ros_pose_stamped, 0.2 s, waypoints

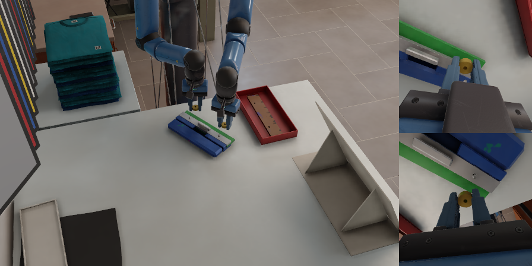R 337 -177 67, 0 1 -100, -52 -85 -1, 25. L 481 -132 67, 0 1 -100, 83 56 1, 23. Camera 1445 -810 1186, -61 36 -70, 51 86 0
right_pose: {position: {x: 0.3374, y: -0.1774, z: 0.0666}, orientation: {x: -0.962, y: 0.273, z: 0.002, w: 0.004}}
right_gripper: {position: 0.0247}
left_pose: {position: {x: 0.4810, y: -0.1320, z: 0.0666}, orientation: {x: -0.467, y: -0.884, z: -0.004, w: 0.001}}
left_gripper: {position: 0.0231}

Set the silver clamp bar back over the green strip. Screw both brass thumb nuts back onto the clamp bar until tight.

right_pose: {position: {x: 0.3456, y: -0.2029, z: 0.0632}, orientation: {x: -0.961, y: 0.277, z: -0.001, w: 0.000}}
right_gripper: {position: 0.0142}
left_pose: {position: {x: 0.4897, y: -0.1583, z: 0.0631}, orientation: {x: -0.472, y: -0.882, z: -0.002, w: 0.000}}
left_gripper: {position: 0.0143}
